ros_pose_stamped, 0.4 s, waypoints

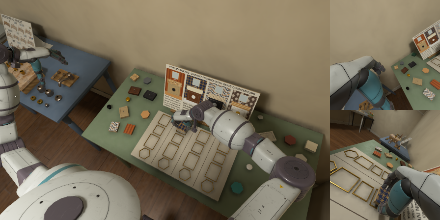R 627 105 68, 0 0 -100, 0 100 0, 50, tips 22 23 153, 33 93 155, 9 93 154. L 439 673 484, 0 0 -100, -100 0 0, 119, tips 21 14 152, 34 -129 154, 9 -130 154. Base. Camera 160 -197 1143, 41 35 -84, 49 -86 -13
right_pose: {position: {x: 0.6269, y: 0.1049, z: 0.0682}, orientation: {x: 0.002, y: 1.000, z: 0.000, w: 0.001}}
right_gripper: {position: 0.0499}
right_thumb: {thumb_x: 0.0216, thumb_y: 0.0227, thumb_z: 0.1533}
right_index: {index_x: 0.0334, index_y: 0.0929, index_z: 0.1546}
right_middle: {middle_x: 0.0091, middle_y: 0.0931, middle_z: 0.1541}
left_pose: {position: {x: 0.4387, y: 0.6733, z: 0.4835}, orientation: {x: -0.707, y: 0.707, z: 0.001, w: 0.002}}
left_gripper: {position: 0.1190}
left_thumb: {thumb_x: 0.0214, thumb_y: 0.0137, thumb_z: 0.1519}
left_index: {index_x: 0.0339, index_y: -0.1294, index_z: 0.1537}
left_middle: {middle_x: 0.0089, middle_y: -0.1301, middle_z: 0.1545}
base: {forward: 0.0000, left: 0.0000, turn_left: 0.000}

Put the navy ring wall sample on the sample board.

right_pose: {position: {x: 0.6266, y: 0.1054, z: 0.0516}, orientation: {x: 0.002, y: 1.000, z: 0.001, w: -0.005}}
right_gripper: {position: 0.0347}
right_thumb: {thumb_x: 0.0244, thumb_y: 0.0517, thumb_z: 0.1463}
right_index: {index_x: 0.0320, index_y: 0.0780, index_z: 0.1516}
right_middle: {middle_x: 0.0085, middle_y: 0.0788, middle_z: 0.1502}
left_pose: {position: {x: 0.4386, y: 0.6730, z: 0.4838}, orientation: {x: -0.707, y: 0.707, z: 0.001, w: 0.002}}
left_thumb: {thumb_x: 0.0214, thumb_y: 0.0136, thumb_z: 0.1519}
left_index: {index_x: 0.0331, index_y: -0.1295, index_z: 0.1536}
left_middle: {middle_x: 0.0090, middle_y: -0.1301, middle_z: 0.1545}
base: {forward: -0.0002, left: -0.0001, turn_left: 0.000}
